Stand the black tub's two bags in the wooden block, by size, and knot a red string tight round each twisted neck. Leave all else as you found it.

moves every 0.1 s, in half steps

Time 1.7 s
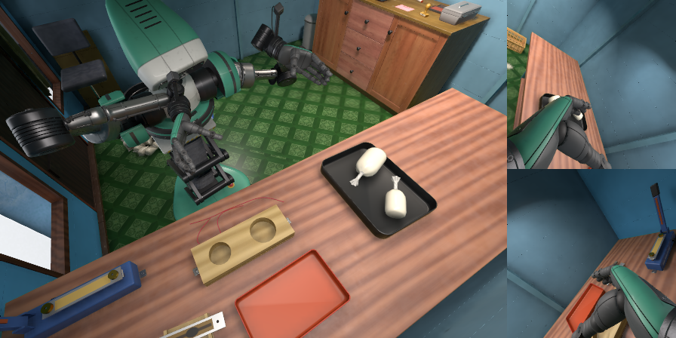C553 R460611351582529450447504415096t515488623i521606624m504606625r487607622l472604602e371584345 L536592407519512403405476478096t515512623i521394624m504394625r487393622l472396602e527645497

hold
R498492502 L498492502e501498494
R497478504e503498492 L497478504e500492486
R497460504498500498500e503492490 L495460505498500498500e497482481
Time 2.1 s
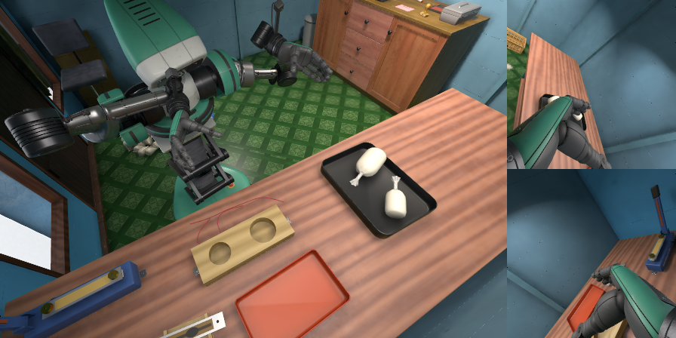C553 R460608351582529450447504415096t515488623i521606624m504606625r487607622l472604602e371584345 L536589407519511402405476479096t515512623i521394624m504394625r487393622l472396602e527644495

R495450503e501482494 L495448505e495472479
R498442502e496474497 L496442501e496464473
R498446500e496468501 L498446500e494464475
R500456500e495466503 L500454498e491470478
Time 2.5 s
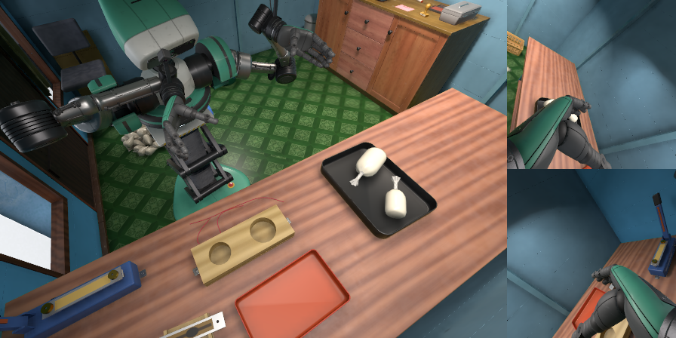C553 R459596352582528450447503415096t515488623i521606624m504606625r487607622l472604602e371578344 L535577408519511402405476479096t515512623i521394624m504394625r487393622l472396602e526637490

R500462500e495468503 L502462498e489476482
R502462498e495470503 L502462498e487478482
R503460496e495470503 L502460498e485476476
R500460498e496472501 L500460498e485480467
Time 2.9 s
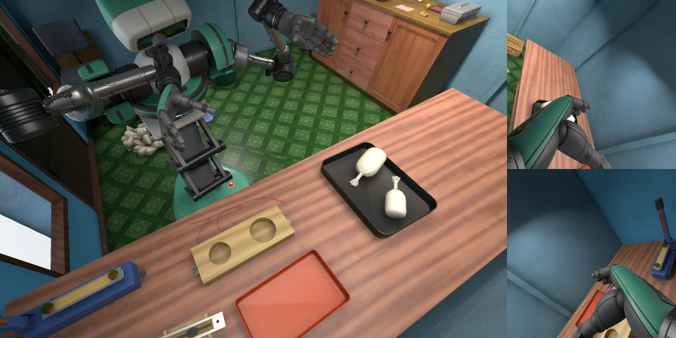C553 R460588351582528450447503415096t515488623i521606624m504606625r487607622l472604602e370571345 L536569407519511402405476479096t515512623i521394624m504394625r487393622l472396602e524632486

R500470498502500502500e498478500 L501470496e481488467
R501484496e502488498 L503482494e477502466
R503498496e503500496 L503496496502500502500e482510471
Re503506496 Le494508483
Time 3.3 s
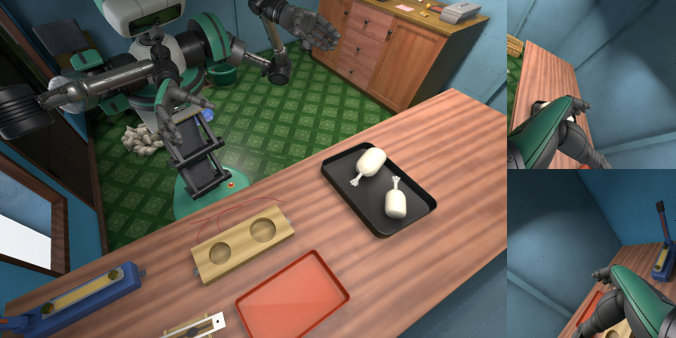C553 R460585351582529450447504415096t515488623i521606624m504606625r487607622l472604602e370569345 L536566407519512403405475479096t515512623i521394624m504394625r487393622l472396602e519631479

hold
L500498500
hold
R498498502
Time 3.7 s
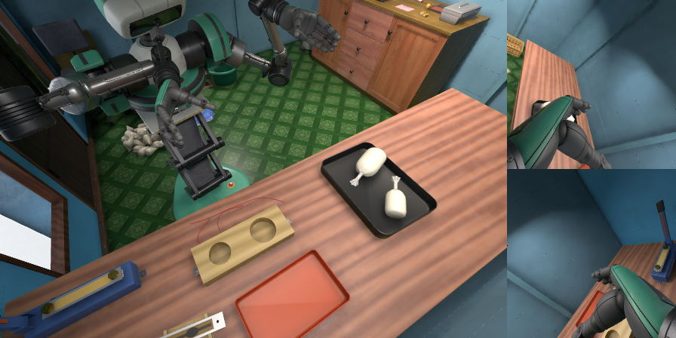C553 R460585351582529450447504415096t515488623i521606624m504606625r487607622l472604602e370569344 L536566407519512403406475478096t515512623i521394624m504394625r487393622l472396602e520632478

R498504500504500501500
R499516496510500501500
R499530492520500503500
R495544491528500502500
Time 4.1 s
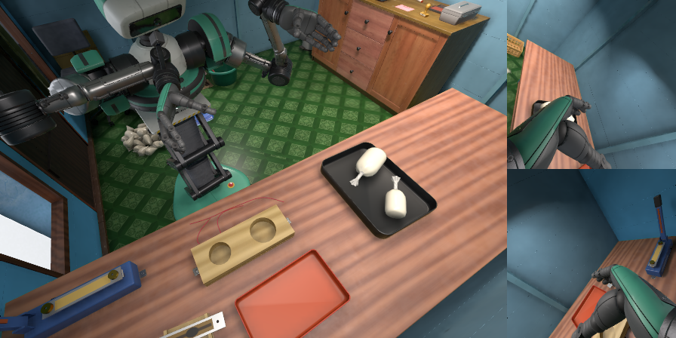C553 R460590350581535454447512416096t515488623i521606624m504606625r487607622l472604602e369571344 L536566407519512403406475478096t515512623i521394624m504394625r487393622l472396602e520632478

R493558491538500504500
R489570492546500503500e473534490
R486580498554502502500e465538489
R481588505563506501500
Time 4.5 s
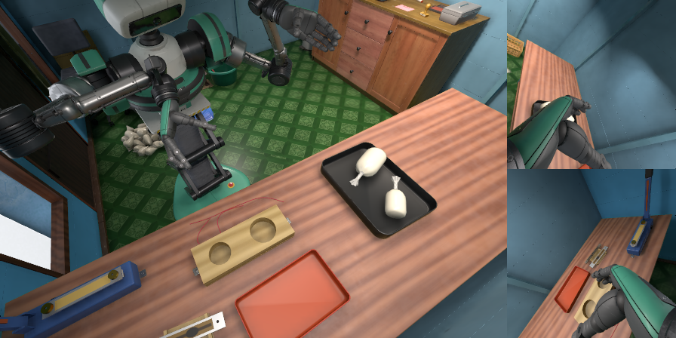C553 R457607349580550468446539426096t515488623i521606624m504606625r487607622l472604602e364579341 L536566407519512403406475478096t515512623i521394624m504394625r487393622l472396602e520632479

R478594515571508500500
R474592524579510500500
R469588534585516497500
R465578543590522495500
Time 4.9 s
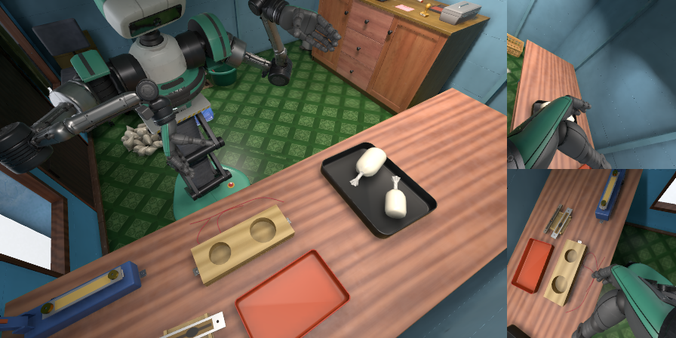C553 R451626356580560493441574466096t515488623i521606624m504606625r487607622l472604602e354591340 L536566407519512403406475479096t515512623i521394624m504394625r487393622l472396602e520632478

R464564549594528494500
R466548552598534492500
R469528548600542493500e425546525
R472510538602550493500e427540531
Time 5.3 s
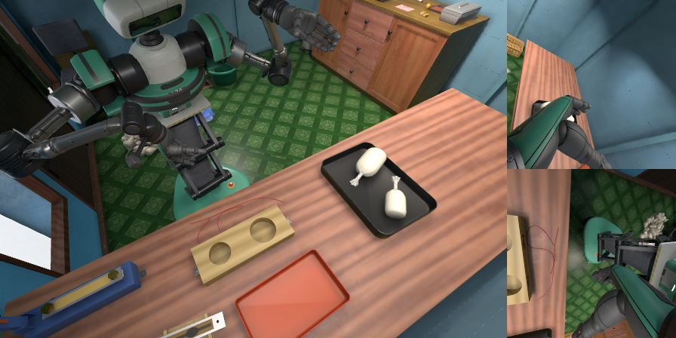C553 R445635367584553511447575539096t515488623i521606624m504606625r487607622l472604602e340601344 L536566407519512403406475479096t515512623i521394624m504394625r487393622l472396602e520632479

R476494525602556493500e421528539
R481482505600564495500e425516543
R485472482597568498500e426504546
R484470459595572500500e430488548
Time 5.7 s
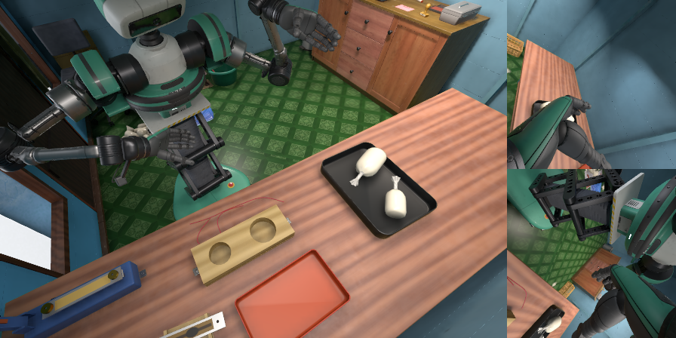C553 R441630367589544504483525595096t515488623i521606624m504606625r487607622l472604602e324604353 L536566407519512403405475479096t515512623i521394624m504394625r487393622l472396602e520632479

R483470437591576501500e438476549
R480476418586578505500
R474484405582578508500
R465494396577578510500e461448543 Le500498500
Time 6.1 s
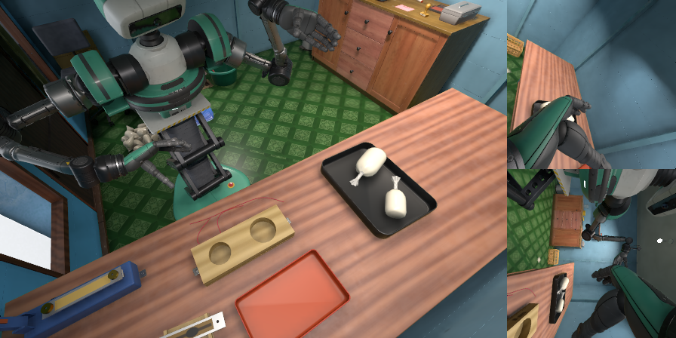C553 R436626348583553484539465585096t515488623i521606624m504606625r487607622l472604602e312598362 L536566407519512403406475479096t515512623i521394624m504394625r487393622l472396602e520632478

R459504393571578511500e470436540
R453514394567576514500e481434534
R449518397561572513500e492434527
R445524407554568514500e499436522
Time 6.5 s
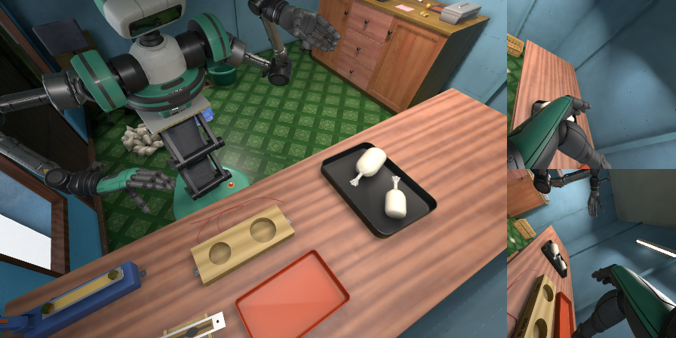C553 R425630326565571473576442529096t515488623i521606624m504606625r487607622l472604602e308585370 L536566407519512403406475478096t515512623i521394624m504394625r487393622l472396602e520632478

R446528417550564516500e506440517
R446526427544558515500e510444512
R448528440538554514500e515448508
R453526450532548513500e518452505
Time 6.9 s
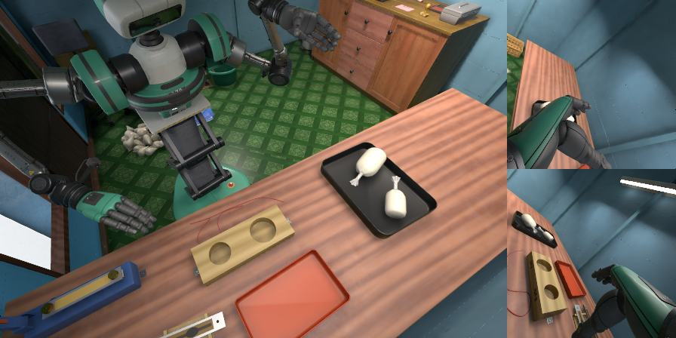C553 R413637311545586475583449477096t515488623i521606624m504606625r487607622l472604602e310573372 L536566407519512403406475478096t515512623i521394624m504394625r487393622l472396602e520631479

R459526462528542512500e520458501
R464520468525536510500e520464501
R469518477521530509500e518472501
R476514482515524508500e516478500
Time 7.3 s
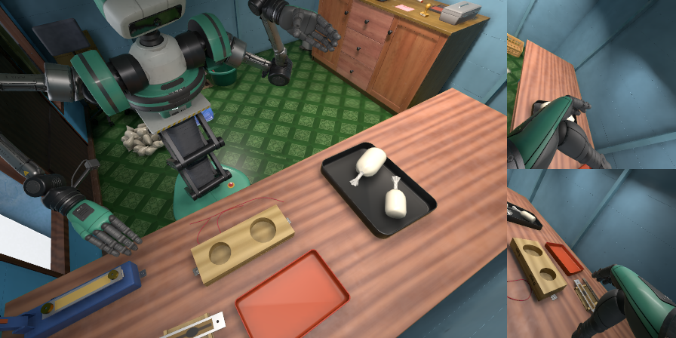C553 R405642305533592481577462449096t515488623i521606624m504606625r487607622l472604602e315565372 L536566407519512403406475478096t515512623i521394624m504394625r487393622l472396602e520632478

R484510487509516505500e512484498
R489506494506510503500
R494502497
R498500500502502500500
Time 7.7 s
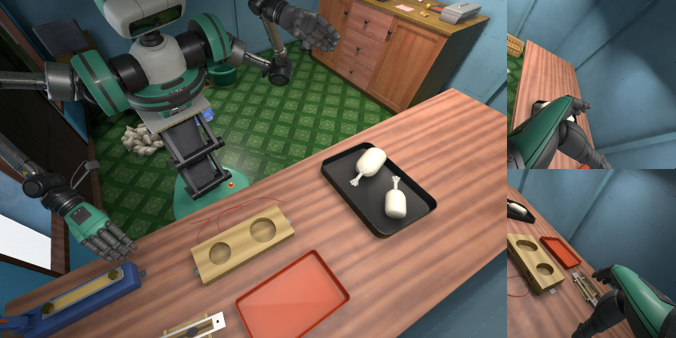C553 R403644304530594483574465443096t515488623i521606624m504606625r487607622l472604602e316563372 L536566407519512403406475478096t515512623i521394624m504394625r487393622l472396602e520632479

hold
hold
hold
L508510499502502498500t500496501i500505501m500505500r500505500l500503502
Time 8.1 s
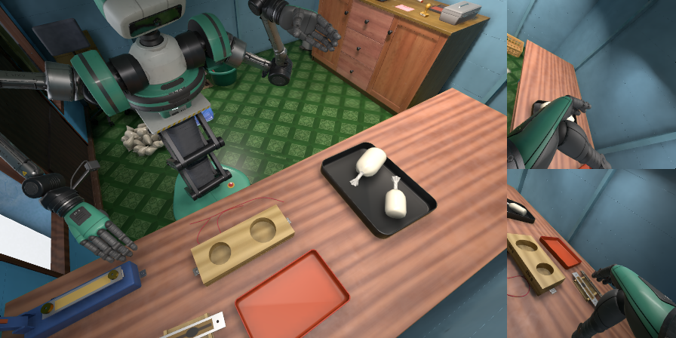C553 R403644304530594484574466442096t515488623i521606624m504606625r487607622l472604602e317562372 L536566407519512403405475479096t515512623i521395624m504394625r487393622l472396602e520632478

L518522499506502499500
L535544497512504498500t500496501i500505501m500505500r500505500l500503502
L549562495517506496500t500495501m500501500r500503500l500502501
L562582493523508497500t500490502i500505501m500501500l500502501
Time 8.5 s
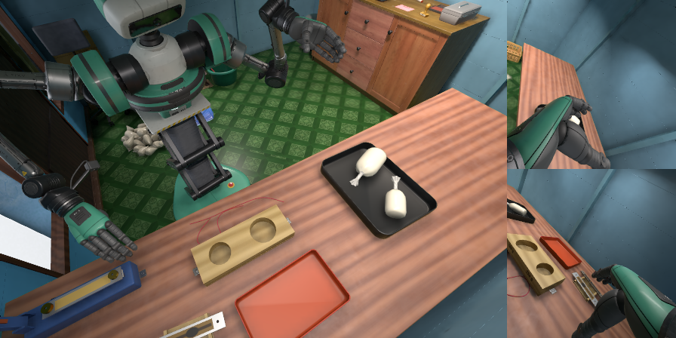C553 R403644304530594484574466442096t515488623i521606624m504606625r487607622l472604602e317562372 L544577406516521404404480480091t515506625i521401626m504399625r488400622l472400605e516637483

R500500500498500500500 L570590492525508498500t500497501i500501500m500501500
L574594493525508496500t500494501i500503500m500503500
L574596491527510496500t500504499i500498499m500501500
L574596491527510496500e487508532
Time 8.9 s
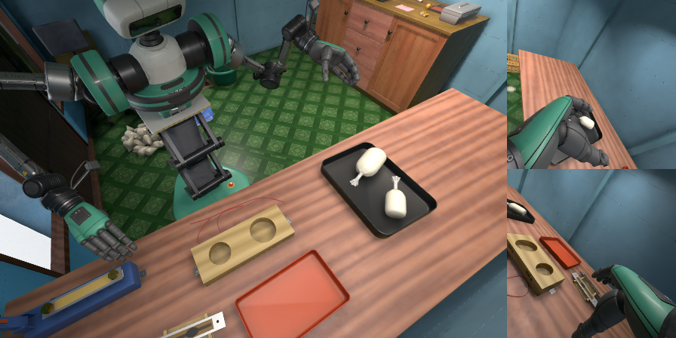C553 R403644304531594483574465443096t515488623i521606624m504606625r487607622l472604602e316563372 L560598404509539409402486484086t515502625i521403625m504401625r488400622l472400605e511644491

L574598491527508496500e492500529
L574598491527508496500i500499500
L574596491527508496500
L574596491527508496500
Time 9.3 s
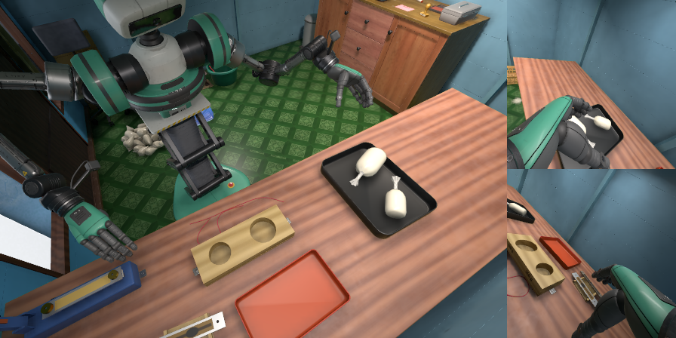C553 R403644304531594483574465443096t515488623i521606624m504606625r487607622l472604602e316563372 L575619402505556417401491488090t515505625i521401625m504401625r488400622l472400605e510643495

L574596491527508496500
R500498500 L574596489527508496500
L574596489527508494500
L576596489527508494500
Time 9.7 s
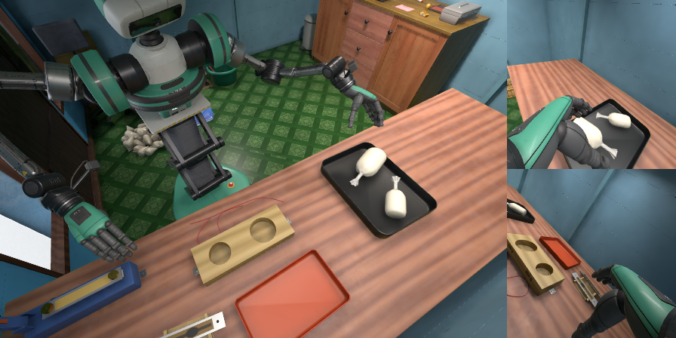C553 R403643304531594483574465443096t515488623i521606624m504606625r487607622l472604602e316563372 L591641400501571430400496494090t515505625i521401625m504401625r488400622l472400605e513641492

L574594489527508496500
L566584490523508495500
L556572490521506495500
L541550494515504496500
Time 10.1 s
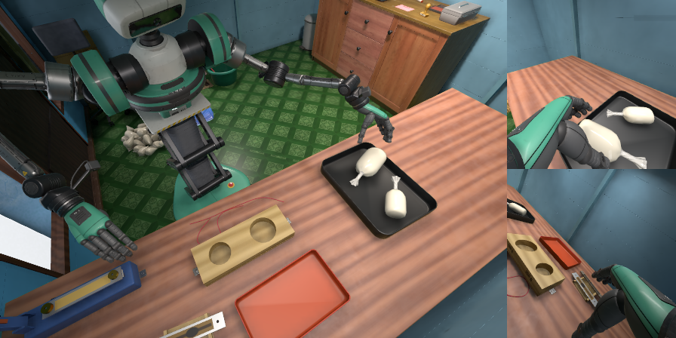C553 R403643304530594483574465443096t515488623i521606624m504606625r487607622l472604602e316563372 L604659399499582443400499500090t515505625i521401625m504401625r488400622l472400605e516638483

L527530494510502498500
L512512498
hold
L500498500
hold
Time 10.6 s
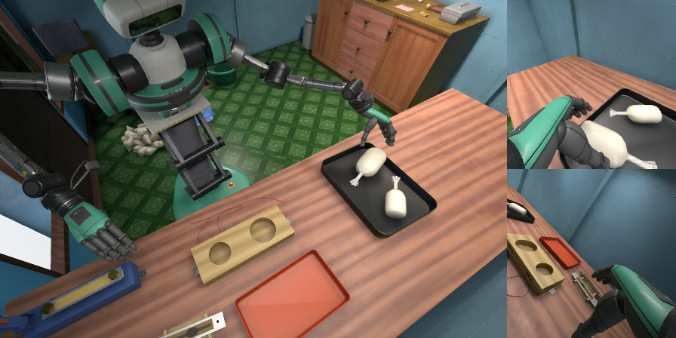C553 R403643304531594483574465443096t515488623i521606624m504606625r487607622l472604602e316563372 L606662399500584445400500500090t515505625i521401625m504401625r488400622l472400605e517637479

hold
B500506494
B500516485
B500528474
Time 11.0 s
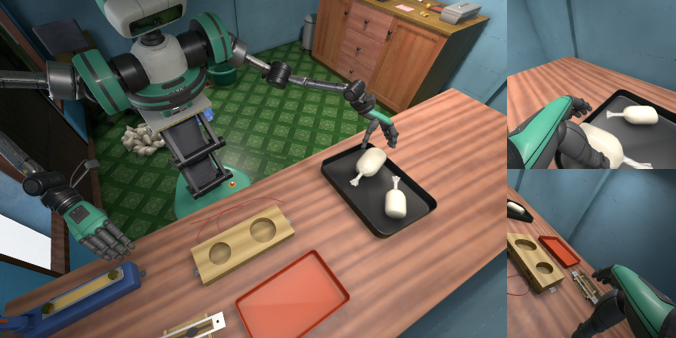C553 R401644306530594482572465440096t515488623i521606624m504606625r487607622l472604602e316563375 L607661394498584445400500503090t515505625i521401625m504401625r488400622l472400605e519637478

R507496507500500502500 B500538465
B501547456
B502553450
B502556447
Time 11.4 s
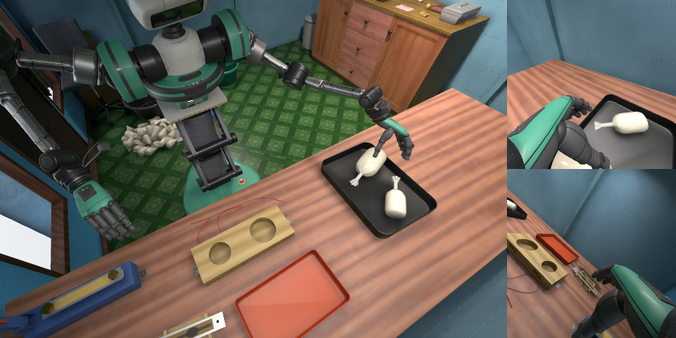C553 R399643320527594478564466431096t515488623i521606624m504606625r487607622l472604602e323563397 L615661380491584446401500516090t515505625i521401625m504401625r488400622l472400605e537637475

B502557447
B502556448
B502552451
B501545457
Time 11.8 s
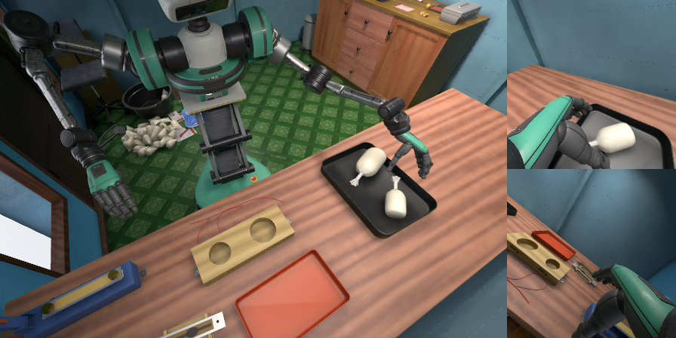C553 R399643335523594474553466423096t515488623i521606624m504606625r487607622l472604602e335563423 L621662363483584448405500531090t515505625i521401625m504401625r488400622l472400605e558637467

B500536465
B500526475
B500515486
hold
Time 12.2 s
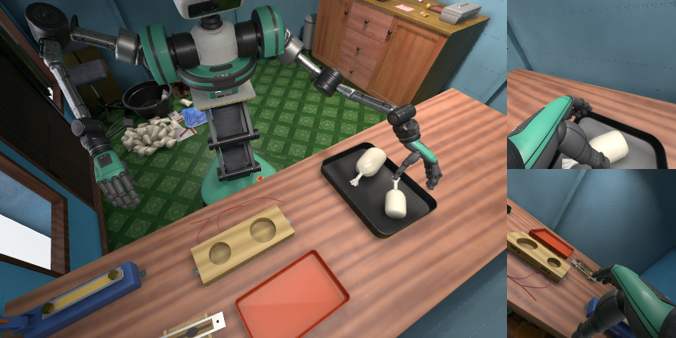C553 R399643341522594473548466419096t515488623i521606624m504606625r487607622l472604602e342563436 L622662355479584449407500537090t515505625i521401625m504401625r488400622l472400605e568637462

hold
hold
hold
hold
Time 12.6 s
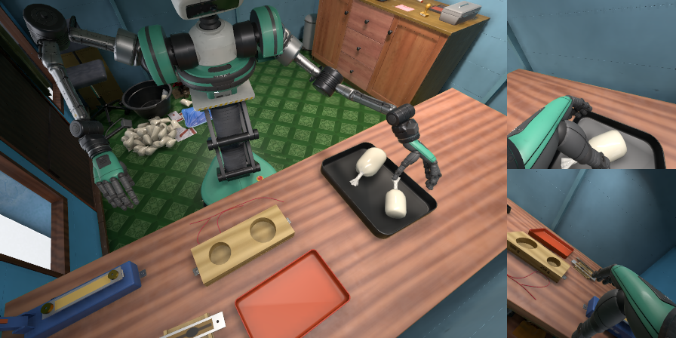C553 R398644341522594473548466419096t515488623i521606624m504606625r487607622l472604602e342563436 L621661354480584449407500537090t515505625i521401625m504401625r488400622l472400605e568637462

L502508500
L496518497
L493534493
L491548493
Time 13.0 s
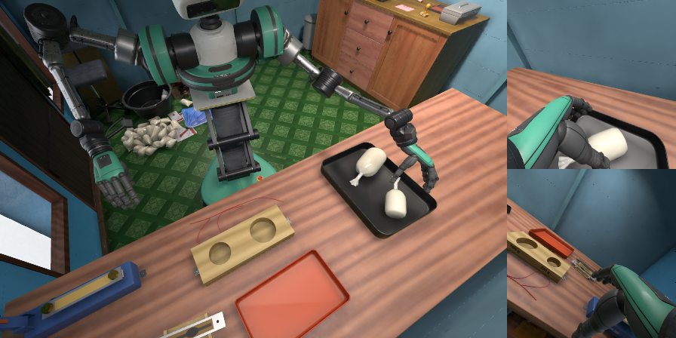C553 R398644341522594473548466419096t515488623i521606624m504606625r487607622l472604602e342563436 L621667354480584449407500537090t515505625i521401625m504401625r488400622l472400605e567638462

L491558491
L492564489
L492560489
L494552489
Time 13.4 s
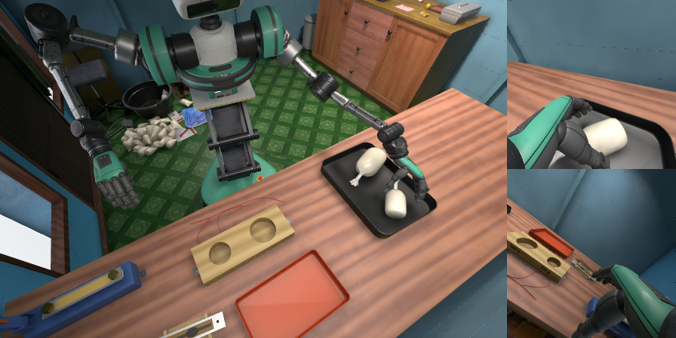C553 R398644341522594473548466419096t515488623i521606624m504606625r487607622l472604602e342563436 L619680351479584449407500537090t515505625i521401625m504401625r488400622l472400605e564641459

L496544489
L496538489
L497528493
L499516496
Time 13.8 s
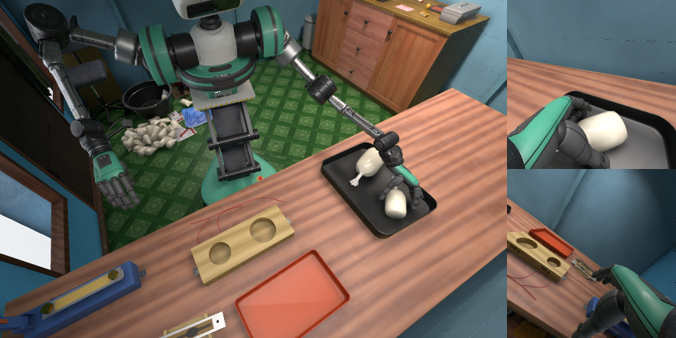C553 R398644341522594473548466419096t515488623i521606624m504606625r487607622l472604602e342563436 L618687349479584449407500537090t515505625i521401625m504401625r488400622l472400605e561642456

L498506498
hold
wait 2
Lt500496500i500505500m500505500r500505500l500501501
hold
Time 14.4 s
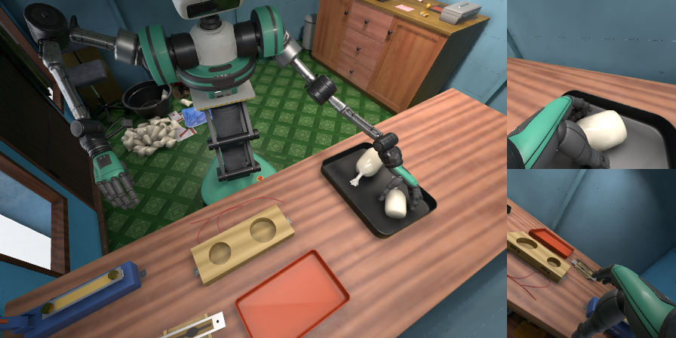C553 R398644341522594473548466419096t515488623i521606624m504606625r487607622l472604602e342563436 L618688349480584449407500537084t515503625i521404625m504403625r488403622l472401605e561642456

Li500505500m500505500r500505500l501503501
Lt500497500i500505500m500505500r500505500l500505502
Lt500497500i500505500m500505500r500505500l500505502
Lt500497500i500505500m500505500r500505500l500506502
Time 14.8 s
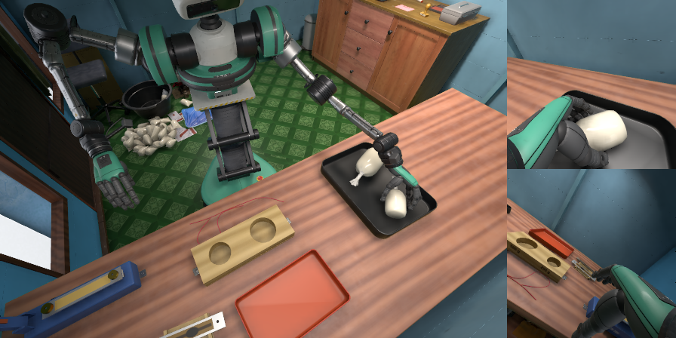C553 R398644341522594473548466419096t515488623i521606624m504606625r487607622l472604602e342563436 L618688349480584449407500537074t515499625i521410625m504410625r488409622l473410609e561642456

Lt500497500i500505500m500505500r500505500l500505501
Lt500497500i500505500m500505500r500505500l500503500
Lt500497500i500505500m500505500r500505500l499500499
Lt500502500i500505500m500505500r500505500l499497498
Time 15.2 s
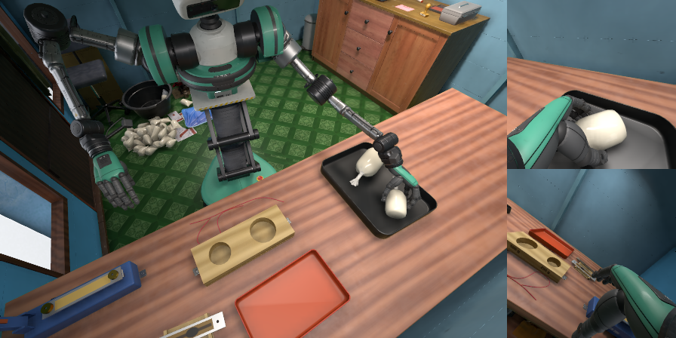C553 R398644341522594473548466419096t515488623i521606624m504606625r487607622l472604602e342563436 L618687349480584449407500537065t515496625i521417625m504416625r488415622l474418611e561642456

Li500505500m500505500r500505500l499497498
Li500505500m500505500r500505500l499496498
Lt500502500i500499500m500505500r500505500l499492498
Li500499500m500505500r500505500
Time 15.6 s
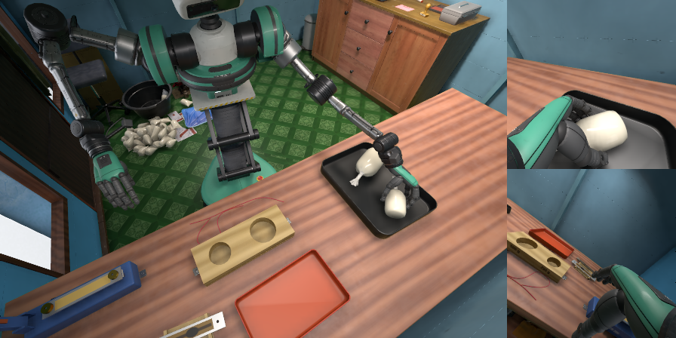C553 R398644341522594473548466419096t515488623i521606624m504606625r487607622l472604602e342563436 L618688349480584449407500537064t515499625i521419625m504422625r488422622l473414610e561642456

Lt500502500m500505500r500505500
Lt500498500i500502500m500501500
Lt500490500i500506499m500501499
Lt500483500i500509499m500502499
Lt501484500i500508499m500505498
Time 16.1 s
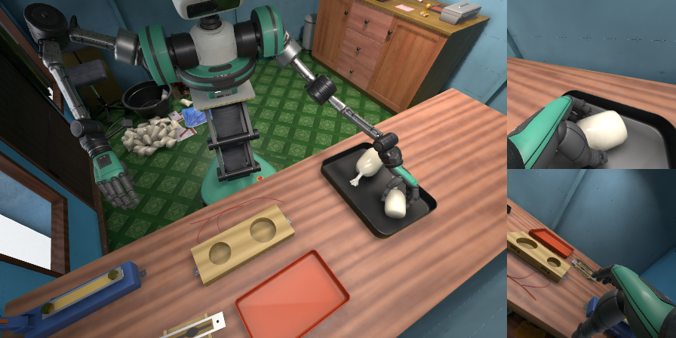C553 R398644341522594473548466419096t515488623i521606624m504606625r487607622l472604602e342563436 L618688349480584449407500537058t515496625i521422625m504423625r488426622l472410609e561642456

Lt501484500i500510499m500508498r500503500
Lt501484500i500510499m500509499r500504500
Li500510499
Lt501484499
Lt500483499
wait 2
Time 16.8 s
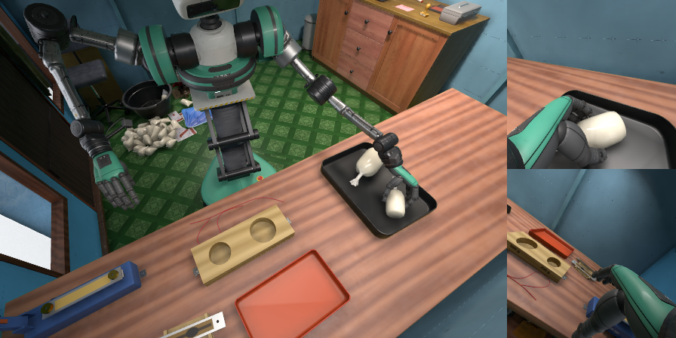C553 R398644341522594473548466419096t515488623i521606624m504606625r487607622l472604602e342563436 L618688349480584449407500537051t515493625i521426625m504427625r488429622l472410609e561642456

hold
L500498500t501484499i500511499m500509499r500505500
hold
Lt501483498i499511498m500509498r500504499
hold
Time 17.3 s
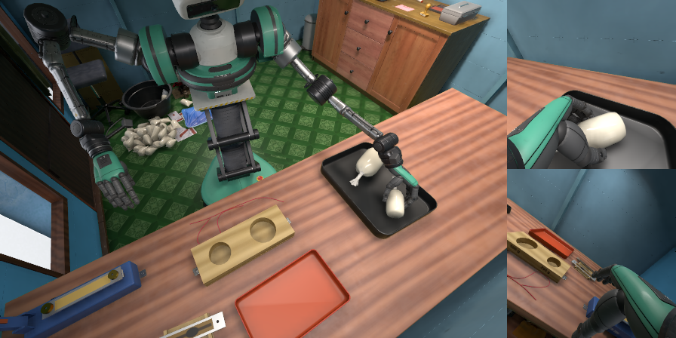C553 R398644341522594473548466419096t515488623i521606624m504606625r487607622l472604602e342563436 L618688349480584449407500537048t515492624i521428625m504430625r488432622l472410609e561642456

hold
L500484500t500482498m500506498r500501500
L500468500
L494444499500502498500
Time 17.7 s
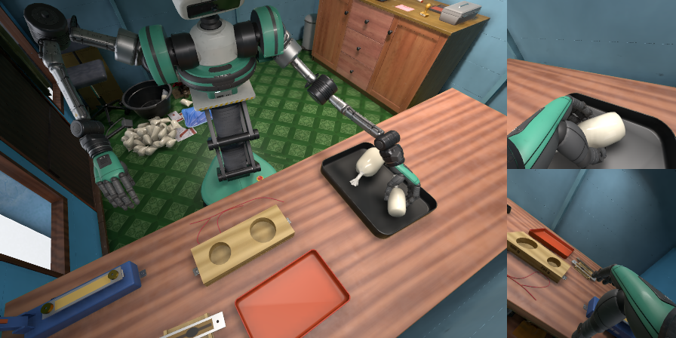C553 R398644341522594473548466419096t515488623i521606624m504606625r487607622l472604602e342563436 L618684349480584449407500537047t515491624i520429625m504430625r488432622l472410609e561641456

L482430497501506494500
L459430490500512486500
L436442482501518480500
L413460475502526472500e501510518
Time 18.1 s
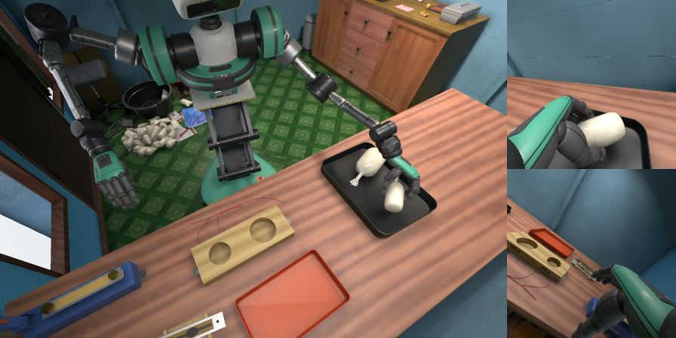C553 R398644341522594473548466419096t515488623i521606624m504606625r487607622l472604602e342563436 L608670346485586452412510546047t515491624i520429625m504430625r488432622l472410609e563642460

L399472471503532468500
L393478470501534466500
L393478470501534466500
L391478470501534464500
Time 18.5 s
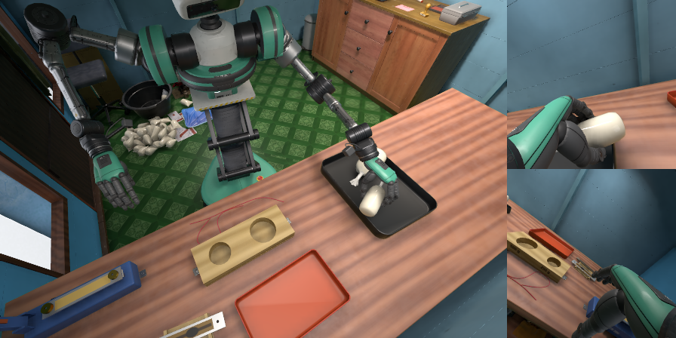C553 R398644341522594473548466419096t515488623i521606624m504606625r487607622l472604602e342563436 L587666340497589455431530565047t515491624i520429625m504430625r488432622l472410609e561645462

L391478470501534464500
L391482472503534466500
L391486472503534466500e491500482
L391492470501534464500e487500478
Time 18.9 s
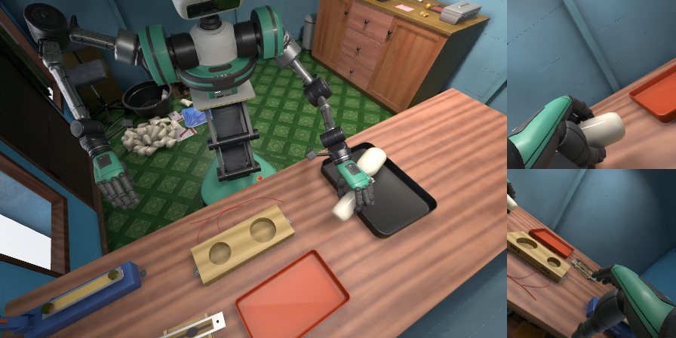C553 R398644341522594473548466419096t515488623i521606624m504606625r487607622l472604602e342563436 L564663334510589456459544580047t515491624i520429625m504430625r488432622l472410609e559646459

L391496470501534464500e484502473
L389498471501534464500e480502471
L389498471501534464500e479500466
L391496472501534464500t499483499i501508498m501505499r500502499e477496464
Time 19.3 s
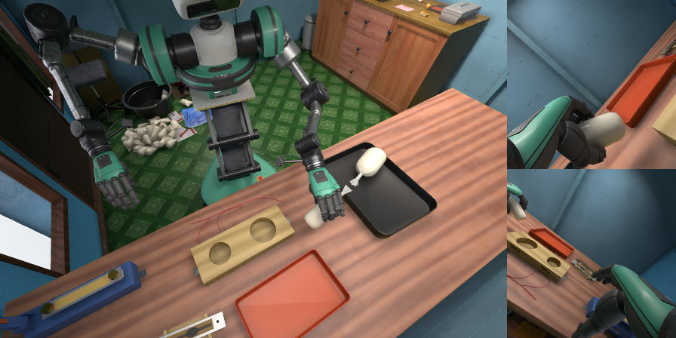C553 R398644341522594473548466419096t515488623i521606624m504606625r487607622l472604602e342563436 L541663327523585453493550587047t515491624i520429625m504430625r488432622l472410609e555646453

L391500472503534464500e476494460
L391498472501534466500e472492457
L391498472501534464500e470490455
L391498472501534464500e469484453
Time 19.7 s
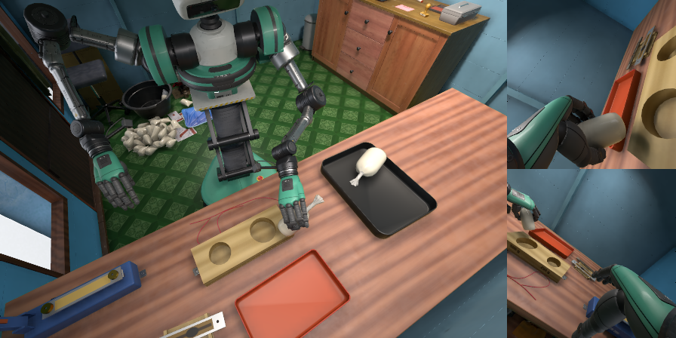C553 R398644341522594473548466419096t515488623i521606624m504606625r487607622l472604602e342563436 L518663321533578447527545585047t514492624i521429625m505430625r488433621l472410609e549645444

L391500474503534464500
L393498474503534464500
L393498474501534464500
L393500472501534466500
